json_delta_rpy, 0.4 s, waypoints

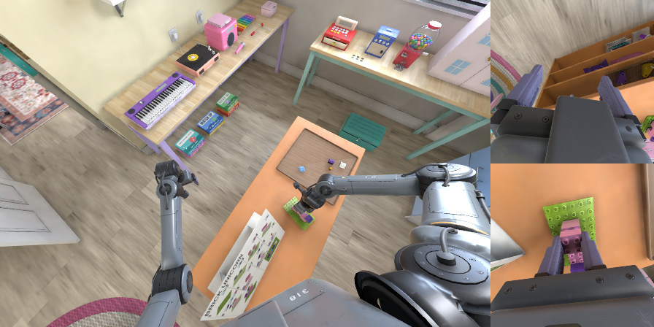R 234 -336 859, 0 0 -100, 27 -96 0, 30. L 529 155 959, 0 0 -100, 0 -100 0, 94. Base. Camera 214 -23 1732, 37 -16 -92, -39 -92 0

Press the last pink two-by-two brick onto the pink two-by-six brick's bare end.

{"right": {"position": {"x": 1.0, "y": 0.6, "z": -3.8}, "rotation": {"roll": 0.0, "pitch": 0.0, "yaw": -0.1}, "grip": 0.00}, "left": {"position": {"x": -0.2, "y": 0.1, "z": -0.1}}}
